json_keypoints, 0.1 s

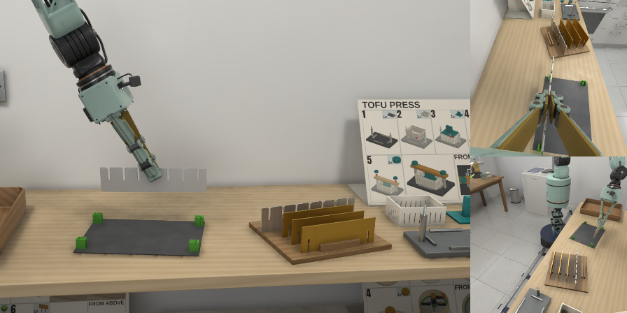R 133 -880 139, -32 -38 -87, -75 66 -1, 2. Base. Camera -1032 -111 553, 72 -64 -26, -66 -75 2
{"arm": {"points": [171.4, -834.1, 242.7, 141.2, -887.0, 138.6, 124.4, -872.2, 138.4]}, "base": [0.0, 0.0, 0.000]}

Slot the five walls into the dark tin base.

{"arm": {"points": [180.0, -826.8, 209.7, 148.9, -876.6, 104.5, 133.7, -862.9, 104.5]}}
